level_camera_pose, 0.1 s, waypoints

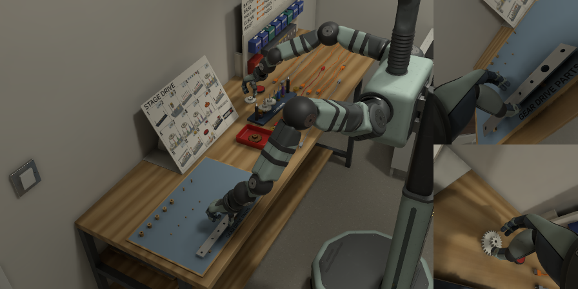R 73 1166 1847, 0 100 0, -64 0 77, 37, tips 13 15 104, 20 64 105, 5 64 105, -8 34 55. L -59 1157 1083, 0 100 0, 85 0 -52, 42, tips 13 -12 104, 20 -67 105, 5 -67 105, -9 -34 55. Base. Camera 1203, -4 62 79, 100 7 0
R518791712500600500436500577037t500500500i500500500m500500500r500500500 L485789521500600500585500448042t500500500i500500500m500500500r500500500 B500500500

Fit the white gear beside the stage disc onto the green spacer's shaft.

R518793711500600500442500582031t500504500i500497500m500497500 L485789521500600500585500448043i500499500m501499500
